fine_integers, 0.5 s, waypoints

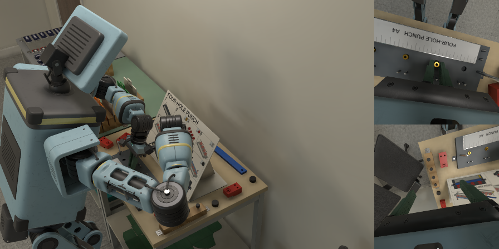R 341 -295 241, 0 0 -100, 1 100 0, 110. L 306 37 45, -34 0 -94, 1 100 0, 13. Base. Camera -168 -1279 1280, 40 69 -60, 85 -53 -4
34083,-29504,24077,141,31386,15,11000,30589,3650,4526,-74,-27934,12,1269,0,0,0

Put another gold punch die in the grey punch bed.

34081,-29499,24073,139,31385,8,11000,30504,3662,3370,-53,-27933,-110,0,-8,-9,1
